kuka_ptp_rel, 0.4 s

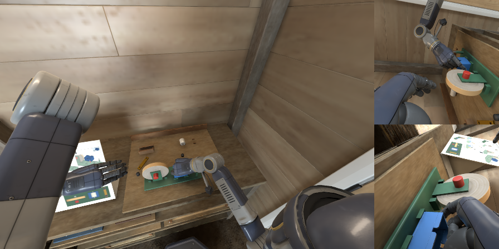R joints 68 10 -81 106 41 -69 -84, 449 -65 897, 52 2 -85, 2 100 4, 42, tips 16 9 124, 16 87 126, 7 45 63, -10 43 56, -22 42 51. L joints -8 113 126 116 102 109 -33, 410 212 1055, 66 -25 -71, 17 97 -19, 96, tips 15 12 123, 21 -106 124, 4 -106 125, -13 -107 122, -28 -104 102. Torso joints 644. Base. Camera 116 -20 1513, 73 -18 -66, -23 -97 0

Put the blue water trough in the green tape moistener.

R: PTP_REL {A1 7.47, A2 -20.88, A3 6.02, A4 1.26, A5 -11.24, A6 -5.29, A7 -20.87}
R: GRIP(27.1)
R: SET_index({index_x -0.8, index_y -0.3, index_z -0.9})
L: PTP_REL {A1 -0.15, A2 -0.08, A3 0.17, A4 -0.16, A5 0.26, A6 -0.25, A7 0.23}
